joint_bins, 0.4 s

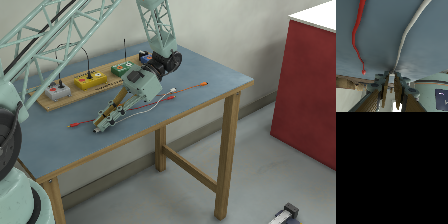R joints -27 69 85 22 87 10, 507 381 28, -89 -3 -45, 4 -100 -1, 13. Torso joints 221. Camera -51 -632 783, 55 65 -53, 77 -64 0

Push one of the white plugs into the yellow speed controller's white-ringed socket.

120 109 131 123 113 97 0 128
